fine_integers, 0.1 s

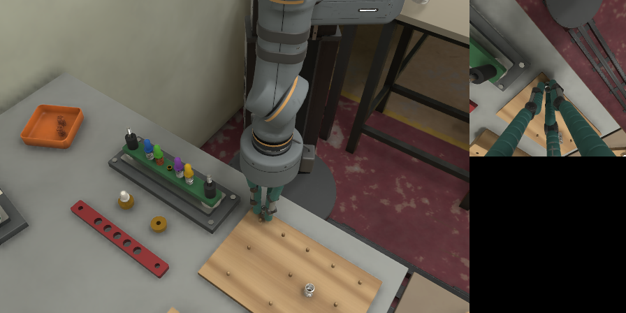R 492 -120 34, 0 0 -100, -79 61 0, 15. Base. Camera 940 -192 737, -64 2 -77, 3 100 0
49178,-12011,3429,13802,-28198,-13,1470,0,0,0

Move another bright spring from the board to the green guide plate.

49178,-12011,4229,13802,-28200,-11,1102,11,11,-1
